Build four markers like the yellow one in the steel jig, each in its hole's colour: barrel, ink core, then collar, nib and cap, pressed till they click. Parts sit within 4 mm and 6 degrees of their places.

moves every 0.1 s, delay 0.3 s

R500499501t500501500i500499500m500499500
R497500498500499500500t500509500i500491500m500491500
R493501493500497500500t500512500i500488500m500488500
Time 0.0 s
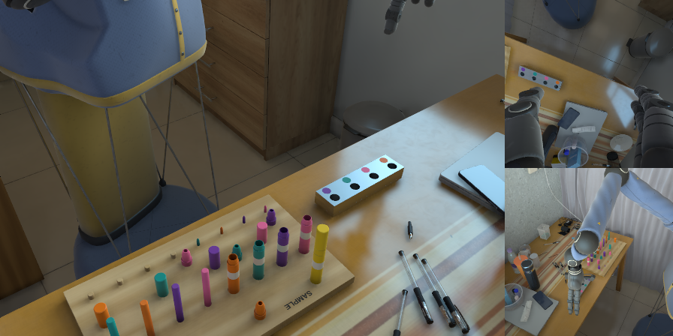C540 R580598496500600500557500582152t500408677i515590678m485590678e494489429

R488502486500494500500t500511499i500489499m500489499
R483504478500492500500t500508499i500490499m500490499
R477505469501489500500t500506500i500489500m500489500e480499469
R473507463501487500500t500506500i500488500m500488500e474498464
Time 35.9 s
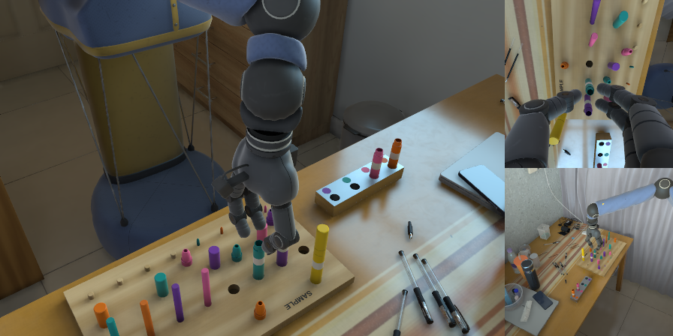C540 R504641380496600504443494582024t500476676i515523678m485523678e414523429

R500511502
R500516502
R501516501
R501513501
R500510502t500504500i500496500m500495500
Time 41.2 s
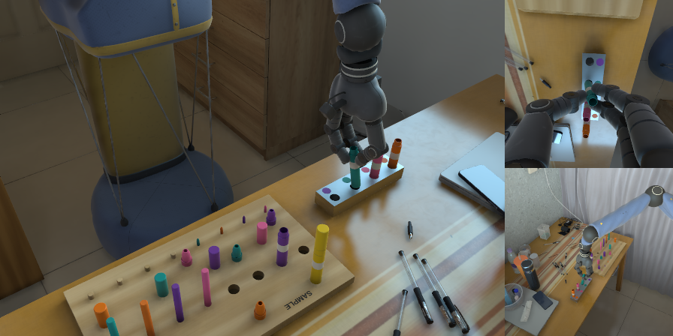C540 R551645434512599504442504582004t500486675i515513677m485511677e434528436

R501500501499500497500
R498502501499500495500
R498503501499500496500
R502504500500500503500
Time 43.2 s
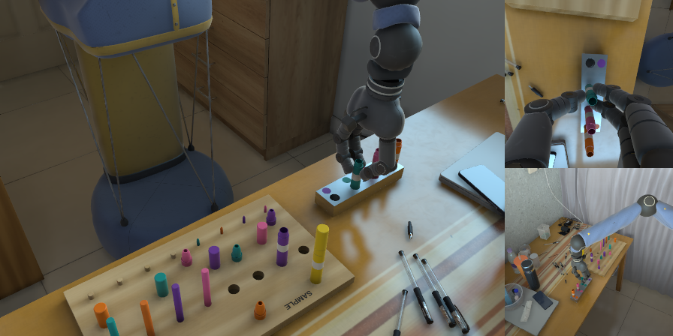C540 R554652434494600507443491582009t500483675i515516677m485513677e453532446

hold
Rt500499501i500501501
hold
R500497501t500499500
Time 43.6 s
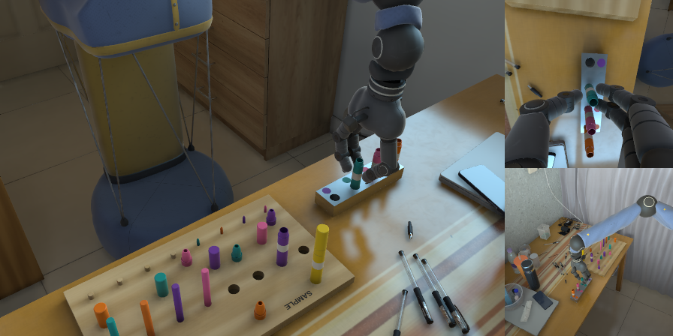C540 R554652434493600507443491582022t500477676i515522677m485521678e454533447

R500493501
R500485502e502492505
R500474502
R496467497
R489467488500501500500
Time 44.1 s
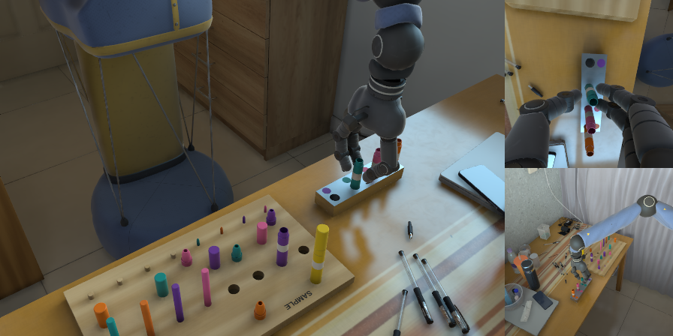C540 R554651434493600507443491582024t500476676i515522678m485522678e454532447

R480473476500502500500
R471480467500503500500
R467487462499504499500
R465490460499505499500
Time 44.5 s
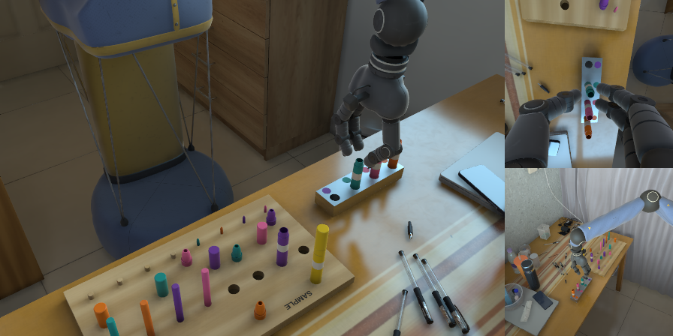C540 R552639431494600507444491582024t500476676i515522678m485522678e451524448

R464493460499506500500e475498486
R465495460499506500500e477499488
R465496460499505500500
R465497460499505500500
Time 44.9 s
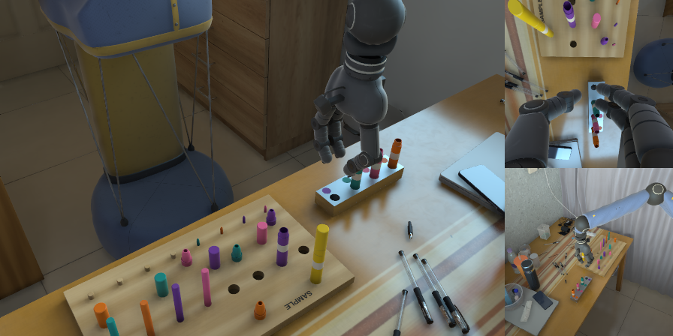C540 R538633415496600506448492585024t500476676i515522678m485522678e438520441

R468502463499504500500
R474511470499503500500
R483517480
R492518491499501500500
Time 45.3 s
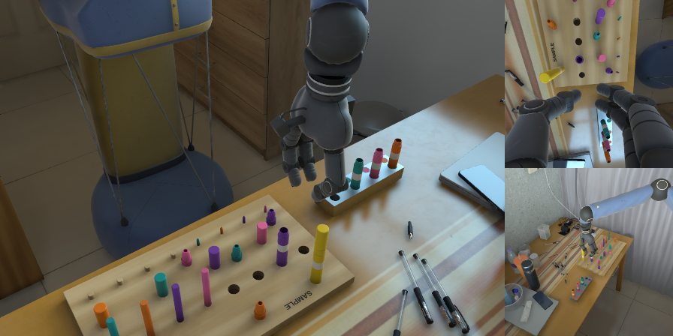C540 R523632397496600506456493589024t500476676i515522678m485522678e426519436

R497514498
R499507501
R500502501
R500500501
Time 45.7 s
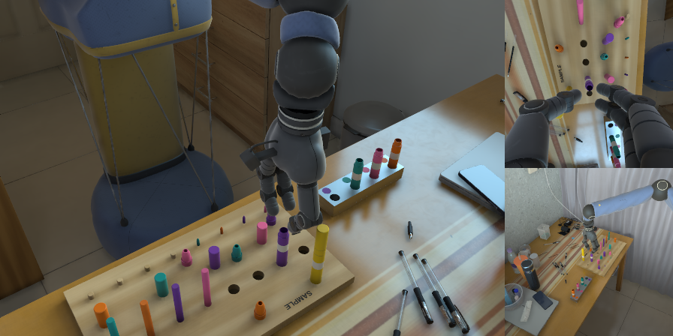C540 R515639387497600505458494591024t500476676i515522678m485522678e421524432

R500500502
hold
hold
hold
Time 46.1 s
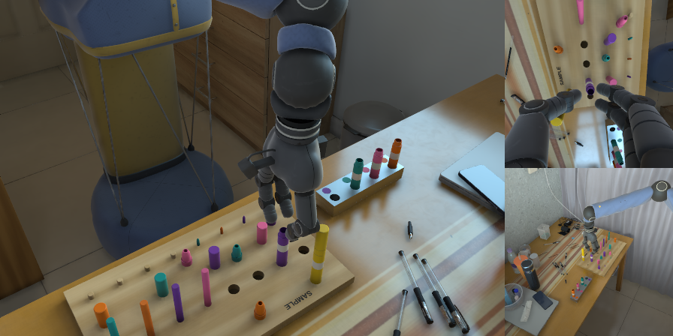C540 R515641387497600505458494591024t500476676i515522678m485522678e420525431

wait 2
R500504501
R500511501
R500516502
R500517502
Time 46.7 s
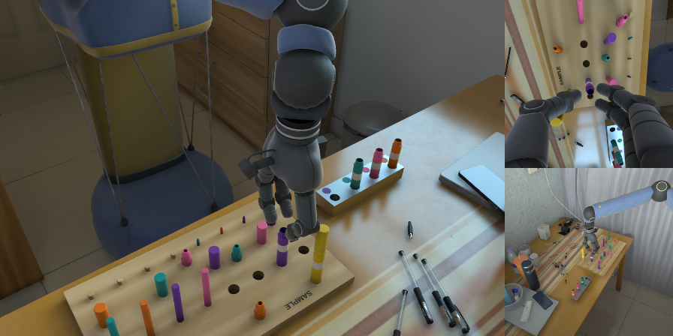C540 R515641387497600505458494591024t500476676i515522678m485522678e420525431

R500514502e506511498
R500510501t500504500i500495500m500496500e506507500
R501505502i500494500m500495500e505506500
R500502502t500504500i500494500m500495500
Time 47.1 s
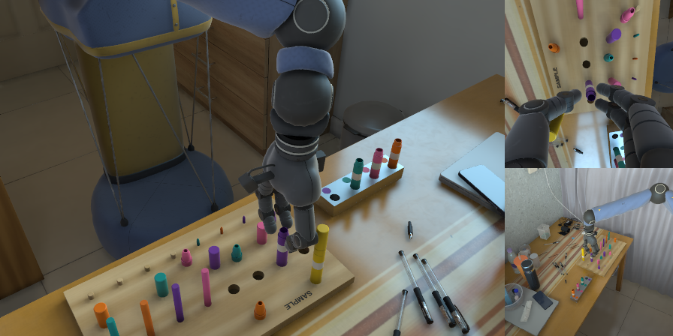C540 R515649387497600505458494591024t500476676i515522678m485522678e421529430

Rt500504500i500494500m500495500
Rt500504500m500495500
Rt500504501m500496500
Rt500504498i500495498m500496498
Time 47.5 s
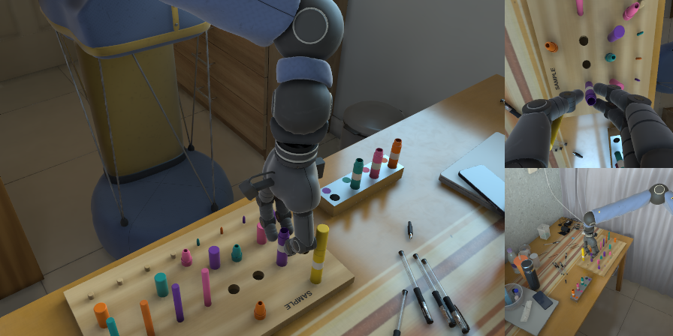C540 R515651387497600505458494591014t500480676i515516678m485517678e421530429

Rt500515492i500487494m500487494
R500495501t500523488i500482491m500481491
R501490501t500520491i500486494m500483493
R501480502t500520490i500486494m500482492
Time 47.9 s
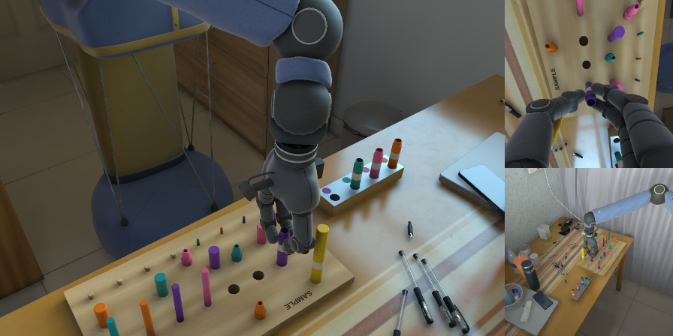C540 R515651387497600505458494591007t500484676i515512678m485514678e421530429

R502471504t500519491i500488495
R506465511499498499500t500513494i500492497m500487495
R511467520499497497500
R517476531499496496500
